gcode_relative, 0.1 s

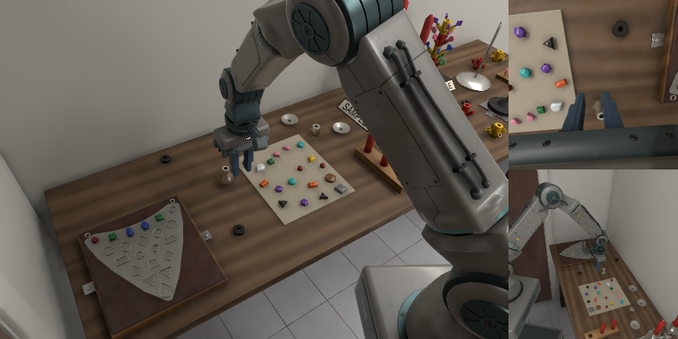R 377 -412 98, 1 1 -100, 88 48 1, 22. Base. Camera 381 229 746, -4 -70 -71, -100 3 2

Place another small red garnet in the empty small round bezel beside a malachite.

G91 G1 X-20.1 Y-10.7 Z-4.2
